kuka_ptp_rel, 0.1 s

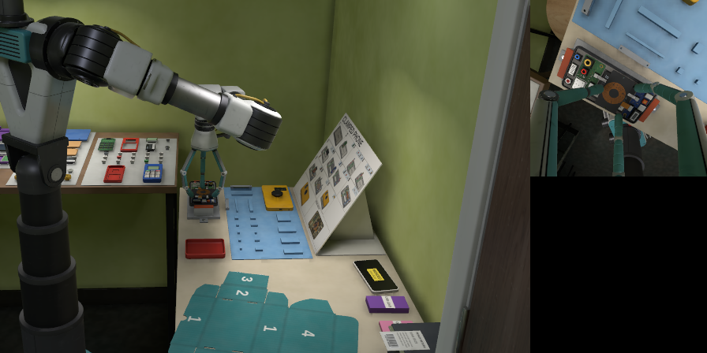R joints 56 43 -73 98 -115 82 12, 476 -129 858, 3 6 -100, -76 -65 -6, 60, tips 0 -36 199, 33 18 200, -31 18 200. Torso joints 461. Base. Camera -912 -1261 1677, 77 50 -39, 56 -82 4

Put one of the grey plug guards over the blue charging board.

PTP_REL {A1 0.26, A2 0.12, A3 0.15, A4 0.26, A5 0.25, A6 0.35, A7 0.06}
GRIP(59.1)
